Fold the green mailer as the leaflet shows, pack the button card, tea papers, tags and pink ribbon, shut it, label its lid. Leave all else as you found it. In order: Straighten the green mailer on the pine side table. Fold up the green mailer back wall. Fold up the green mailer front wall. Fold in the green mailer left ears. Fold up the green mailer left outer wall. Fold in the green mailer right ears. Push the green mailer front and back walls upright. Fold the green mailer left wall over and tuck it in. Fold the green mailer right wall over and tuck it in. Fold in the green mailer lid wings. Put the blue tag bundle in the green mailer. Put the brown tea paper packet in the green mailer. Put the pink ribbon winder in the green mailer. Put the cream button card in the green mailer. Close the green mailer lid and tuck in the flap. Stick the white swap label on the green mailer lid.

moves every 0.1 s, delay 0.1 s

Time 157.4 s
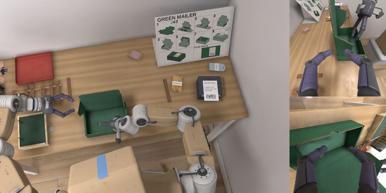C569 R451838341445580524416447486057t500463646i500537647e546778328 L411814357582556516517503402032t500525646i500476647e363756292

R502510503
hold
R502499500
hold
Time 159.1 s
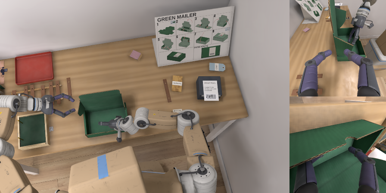C569 R451849344445580524417447486056t500464646i500537647e546781325 L412814357582555516517503402032t500525646i500476647e363756292

R500506498500500500500t500496501 L509501500
Rt500494502 L515502501
Rt500491502 L519503502
Rt500489502 L520503503
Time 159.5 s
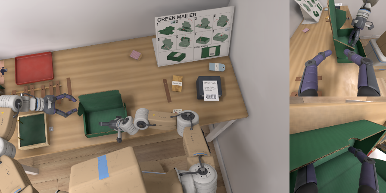C569 R451850344445580525416447486051t500469645i500537647e545782325 L415814357582555516517503402032t500525646i500476647e364758292

Rt500487502 L520502503
Rt500486502 L520502503
Rt500484502 L519502503
Rt500483502 L518502504
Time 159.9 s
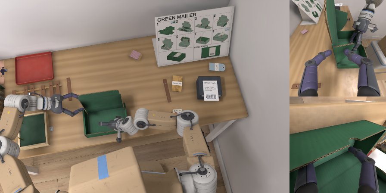C569 R451850344445580525416447486051t500469645i500537647e545782325 L422816359582556516517502401032t500525646i500476647e366760294

Rt500482502 L517501505
Rt500482502 L515501504
Rt500481502 L510500503
Rt500480502
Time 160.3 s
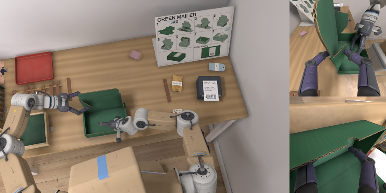C569 R451849344445580525416447486053t500467645i500537647e545782325 L429817361582556516517503401032t500525646i500476647e370762296

Rt500479501 L502498499
Rt500479501
Rt500478501
hold
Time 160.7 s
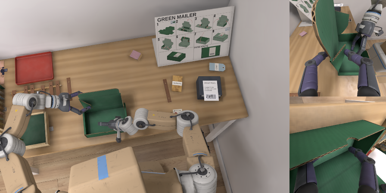C569 R450849344445580525417447486054t500466646i500537647e545782325 L430817361582555516517503402032t500525646i500476647e370762296

Rt500477500
hold
hold
L502498500t500500499
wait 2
L501499499t500499500
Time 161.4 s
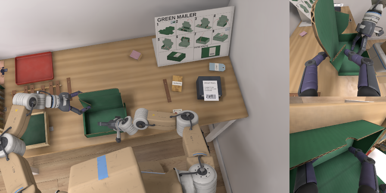C569 R450849343445580525417446486056t500465645i500537647e545782325 L430817361582555516517503402033t500525646i500476647e371762296

Lt500501501i500512500
Lt500496499i500508498
Lt500495499i500507498
Lt500492498i500506497
